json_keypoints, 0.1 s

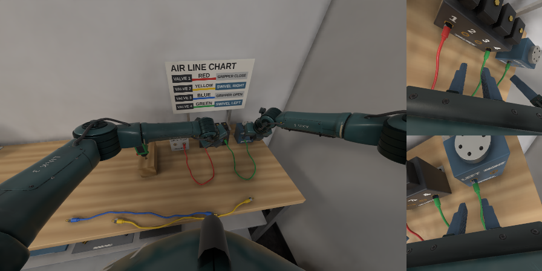R 649 -198 103, 46 13 -88, 9 -99 -10, 28. L 599 -39 114, 55 -25 -80, 30 -83 47, 28. Base. Camera 114 5 563, 76 4 -65, 5 -100 0
{"right": {"points": [593.6, -214.2, 208.5, 646.4, -174.6, 105.4, 650.7, -222.2, 100.5]}, "left": {"points": [533.3, -8.5, 209.6, 606.3, -58.5, 125.1, 591.8, -18.5, 102.6]}, "base": [0.0, 0.0, 0.000]}

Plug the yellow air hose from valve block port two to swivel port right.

{"right": {"points": [572.5, -203.9, 211.1, 627.8, -170.2, 107.2, 627.8, -218.0, 102.8]}, "left": {"points": [496.2, 16.6, 223.9, 570.7, -23.5, 135.5, 551.2, 15.1, 114.6]}, "base": [-0.2, 0.1, 0.000]}
